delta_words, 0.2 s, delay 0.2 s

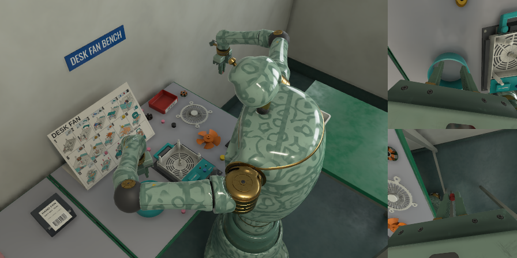R 151 1103 1372, 2 100 1, 61 -2 79, 13. L -221 1122 709, 0 100 -1, 90 0 44, 40. Base. Camera 1231, 0 76 65, 100 0 0

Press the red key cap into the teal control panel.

R left 21 down 5 near 99 tipnear 1 ccw 30 close 7 L right 0 B500500500
